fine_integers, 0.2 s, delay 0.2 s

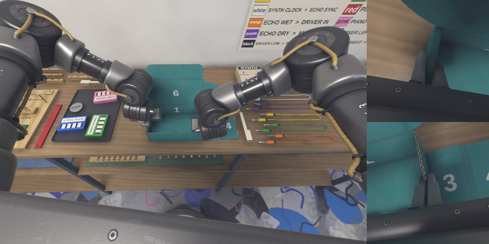R 528 -25 32, 63 9 -77, 13 -99 0, 3. L 521 196 32, 48 6 -88, 13 -99 0, 9. Base. Head 7 55. Camera 120 9 601, 57 7 -82, 12 -99 0
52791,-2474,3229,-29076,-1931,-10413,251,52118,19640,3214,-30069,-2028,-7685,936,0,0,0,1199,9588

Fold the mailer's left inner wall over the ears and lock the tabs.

52862,-2515,3128,-29046,-1966,-10386,0,52109,19712,1255,-29882,-2030,-8306,768,2,0,0,1191,9586
